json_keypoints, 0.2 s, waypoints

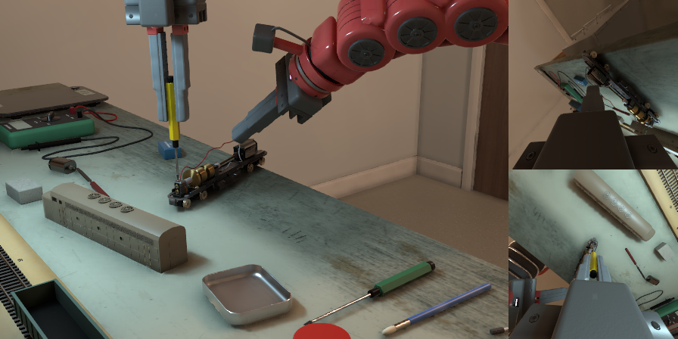R 656 -194 970, 0 0 -100, 68 -73 0, 10. L 527 -247 909, 23 -75 -62, 45 65 -61, 0. Camera 991 447 1140, -54 -78 -32, -82 58 -3
{"right": {"points": [656.2, -193.8, 1090.0, 645.9, -182.8, 970.0, 666.3, -204.7, 970.0]}, "left": {"points": [499.6, -157.3, 983.8, 531.6, -240.5, 902.8, 522.6, -253.5, 915.1]}}

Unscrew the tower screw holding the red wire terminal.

{"right": {"points": [656.6, -193.4, 1089.2, 649.2, -185.8, 969.2, 663.2, -200.9, 969.1]}, "left": {"points": [499.8, -157.4, 981.2, 531.7, -239.9, 899.5, 522.7, -253.2, 912.0]}}
